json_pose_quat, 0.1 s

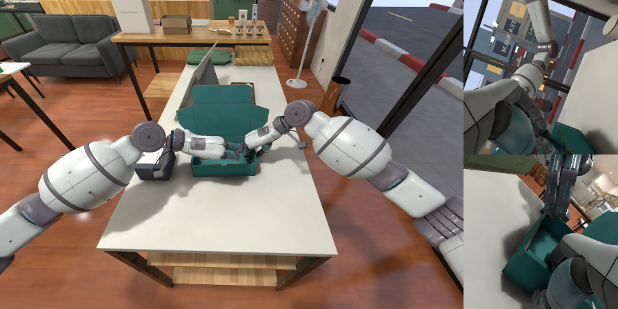R 715 -86 830, 17 6 -98, -3 100 6, 4, tips 21 46 152, 30 70 154, 6 71 153. L 635 4 925, 47 -53 -71, 34 85 -41, 17, tips 21 -39 154, 29 -77 155, 6 -76 155. Base. Head 0 47. Camera 220 1 1373, 68 0 -73, 0 -100 0
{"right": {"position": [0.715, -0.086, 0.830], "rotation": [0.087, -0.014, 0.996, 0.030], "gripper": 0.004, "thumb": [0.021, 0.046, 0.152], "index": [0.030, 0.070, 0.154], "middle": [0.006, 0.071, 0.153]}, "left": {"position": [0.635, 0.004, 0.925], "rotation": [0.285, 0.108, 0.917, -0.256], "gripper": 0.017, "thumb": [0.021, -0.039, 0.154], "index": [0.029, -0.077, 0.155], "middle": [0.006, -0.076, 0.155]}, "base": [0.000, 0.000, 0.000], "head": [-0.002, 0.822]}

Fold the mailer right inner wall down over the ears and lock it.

{"right": {"position": [0.716, -0.087, 0.829], "gripper": 0.000, "thumb": [0.021, 0.062, 0.146], "index": [0.030, 0.064, 0.152], "middle": [0.006, 0.064, 0.150]}, "left": {"position": [0.636, -0.046, 0.919], "rotation": [0.314, 0.156, 0.882, -0.315]}, "head": [-0.004, 0.821]}
